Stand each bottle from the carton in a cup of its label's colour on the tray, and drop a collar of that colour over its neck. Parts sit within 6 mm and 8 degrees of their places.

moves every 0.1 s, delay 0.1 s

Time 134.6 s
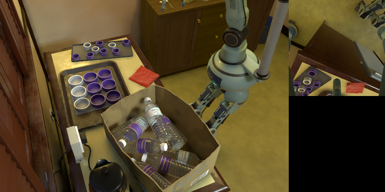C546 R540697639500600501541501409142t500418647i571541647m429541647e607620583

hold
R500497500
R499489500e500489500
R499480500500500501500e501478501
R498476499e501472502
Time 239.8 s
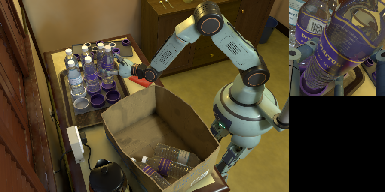C546 R454713509411520540542505591068t500460652i527524647m459530647e562629482

R495515501500502494500
R498517501
R500518500
R501515500
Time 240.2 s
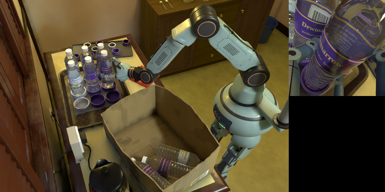C546 R452721509414526543545501590068t500460652i527524647m459530647e559633482

R501508500
R501502500
hold
hold
R500500501t500513498i498495499m508492499
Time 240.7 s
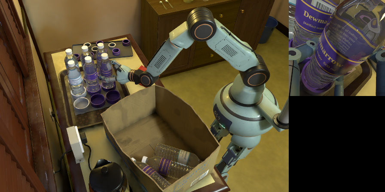C546 R452724509413526543544502590068t500460652i527524647m460530647e557635482

Rt500504500i500498500m502497500
R501499501t500499500i501500500m499500500
R502499501t500497499i503501500m497501500
R502499502t500495499i505502500m495502500
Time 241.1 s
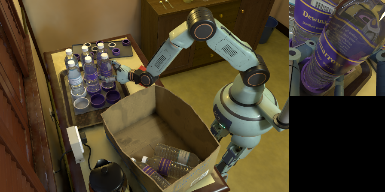C546 R452724510413526543544502590071t500458652i527525647m459531647e556635482

R501499502t500482494i517506500m483506500
R501498501t500474492i525508500m475509500
R501498501t500483495i518504500m482505500
R501499501t500496499m494500499
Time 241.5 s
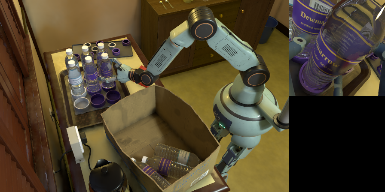C546 R453723510413526543544502590110t500437646i546531647m440538648e557635482

R501499501t500505501i503499499m504496499
R500498501t500505501m507495499
R500498501m507495500
R500499501t500502500m507495500
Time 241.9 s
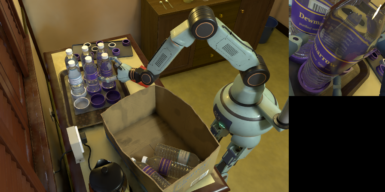C546 R453723511413526542544502590110t500439646i551530646m441535647e557634483

Rm506496500
hold
Rm502499500
hold
R502498499t500502500i498499500m502499500
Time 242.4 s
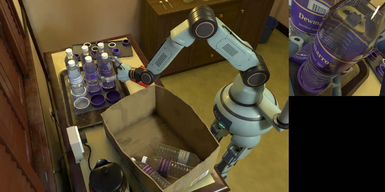C546 R453722511413526543544502590103t500440646i552530646m448530647e558634483

R512489495499497498500t500504500i492495500m507496500
R522478490498494497500t500500501i499499500m501500500
R529468485501491495500t500506500i492495500m508496500
R530466482506488493500t500499500i503501500m498501500
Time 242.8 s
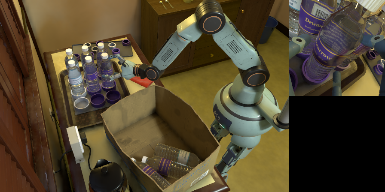C546 R458718509412529538540502591095t500443646i547527646m452528647e564628483

R526468478508486492500
R521473475509486492500
R518475473510486492500t500499500
R516477472510485492500i501501500
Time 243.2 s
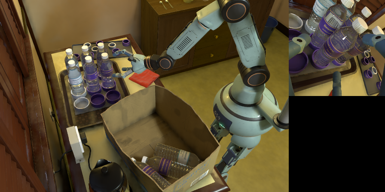C546 R470703498410536523519486597098t500442646i549528646m451528647e582615482

R515480473510485493500
R514481473510485493500
R513482472510485493500
R513484472509486493500
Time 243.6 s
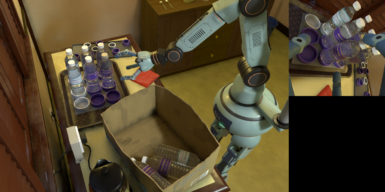C546 R476695487410542511498471596098t500442646i550529646m451528647e597609481

R513486473509486493500
R513486472510485494500
R513487472510485494500
R514489472510485494500
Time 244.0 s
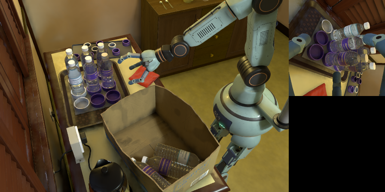C546 R483688473414551497472457586098t500442646i550529646m451528647e607606481

R514491472510485494500
R514492471510484494500
R514495472510485493500
R514497472510485493500
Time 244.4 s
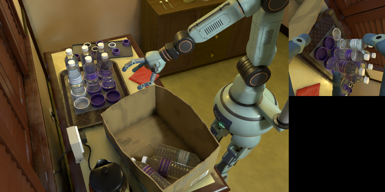C546 R489685461421560487450448569098t500442646i550529646m451528647e614605481

R514499473509485494500
R514501473509485494500
R515501474509484494500
R515502474509484494500
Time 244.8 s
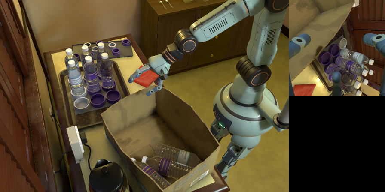C546 R495685451429568481434445551098t500442646i550529646m451528647e616604481

R514503475509485494500
R514505476509485494500
R514506477509484494500
R515506477509484494500
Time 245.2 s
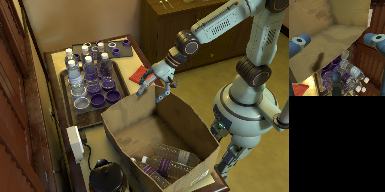C546 R503687438442578476419446522098t500442646i550529646m451528647e616604481

R515506477509484494500
R514507478508484494500
R514507478508484494500
R515508479508485494500
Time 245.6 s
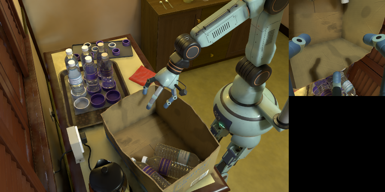C546 R510690428455586475412453494098t500442646i550529646m451528647e613605479

R515508479508485494500
R515509479509484494500
R515509479508483494500
R515510479508484495500
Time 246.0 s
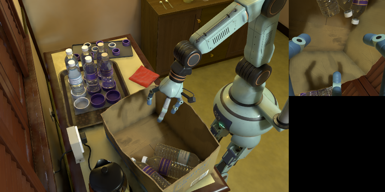C546 R516693420467592477412461471098t500442646i550529646m451528647e608606475

R515511480508484495500
R516511480508484494500
R515511482508485494500
R515513482509484494500
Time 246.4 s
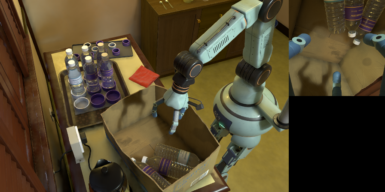C546 R524699410481597484421475443098t500442646i550529646m451528647e603608470

R515514482509484494500
R516515482508484494500
R516516484508484494500
R515518485508484494500
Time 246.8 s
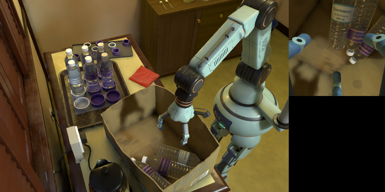C546 R532705403492600494437490423098t500442646i550529646m451528647e598611463

R514520486508485494500
R514522487509485494500
R513521490508486495500
R511519493506488496500
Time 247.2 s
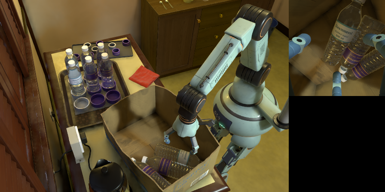C546 R537713398500600505453505412098t500442646i550529646m451528647e593616454

R506511496503493497500
R501503499501498499500
hold
hold
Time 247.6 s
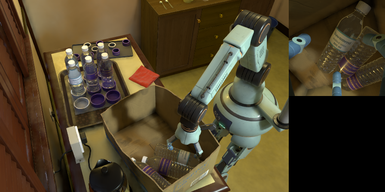C546 R541718396503599511464512407098t500442646i550529646m451528647e591619449

R489510504501500499500
R480520507503499498500
R482527506
R491527504501499500500
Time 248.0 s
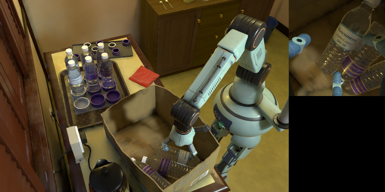C546 R536723398505599514465514407098t500442646i550529646m451528647e587622447

R500518509
R505507514
R507504518
R507504517i500496501
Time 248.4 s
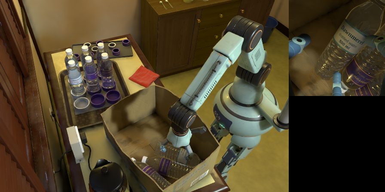C546 R535730402505599514466514407100t500442646i549534646m450529647e584623447

R505505509i500495502
R501506499i500494502
R497508489i500494502
R494511483i501493502
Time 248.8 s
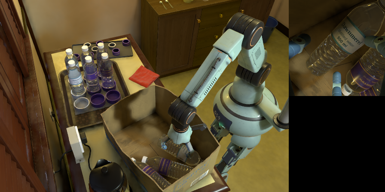C546 R536730404506599513465514407099t500442646i549532646m450529647e585622449

R496509487i501493502
Ri501495501
hold
hold
